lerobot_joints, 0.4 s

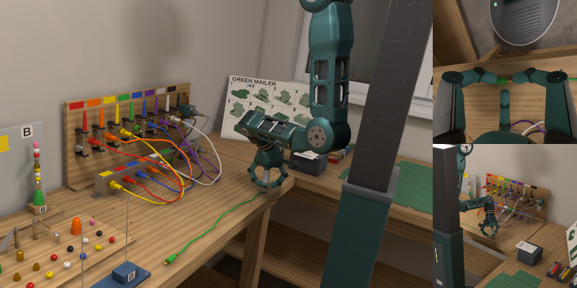R joints 22 -19 107 -42 -101 -71, 195 -135 864, -2 -7 -100, 68 73 -6, 31, tips 0 -24 136, 21 12 137, -20 12 136. Torso joints 836. Base. Camera -167 1000 1403, 42 -85 -32, -88 -47 10
{"j1.pos": 21.8, "j2.pos": -19.3, "j3.pos": 106.8, "j4.pos": -41.8, "j5.pos": -101.1, "j6.pos": -71.2, "grip.pos": 21, "thumb_x.pos": 0.0, "thumb_y.pos": -24.2, "thumb_z.pos": 136.0, "index_x.pos": 20.6, "index_y.pos": 11.9, "index_z.pos": 136.6, "middle_x.pos": -20.3, "middle_y.pos": 11.7, "middle_z.pos": 136.1, "t1.pos": 835.6, "forward.pos": 0.0, "left.pos": 0.0, "turn_left.pos": 0.0}

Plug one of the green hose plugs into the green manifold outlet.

{"j1.pos": 21.8, "j2.pos": -19.2, "j3.pos": 103.8, "j4.pos": -41.6, "j5.pos": -98.3, "j6.pos": -69.8, "grip.pos": 21, "thumb_x.pos": 0.0, "thumb_y.pos": -24.5, "thumb_z.pos": 135.8, "index_x.pos": 21.1, "index_y.pos": 12.2, "index_z.pos": 136.4, "middle_x.pos": -20.1, "middle_y.pos": 11.8, "middle_z.pos": 136.2, "t1.pos": 835.6, "forward.pos": 0.0, "left.pos": 0.0, "turn_left.pos": 0.0}
